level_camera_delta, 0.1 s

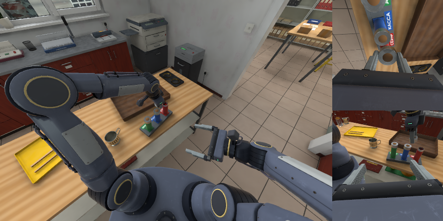R 118 445 208, -82 36 44, 42 -12 90, 110. L -49 501 463, 10 94 33, -60 -20 77, 44. Base. Camera 686, 0 78 63, 100 0 0

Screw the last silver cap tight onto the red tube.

R500500499500500500500 L500500500500500500491 B528476501
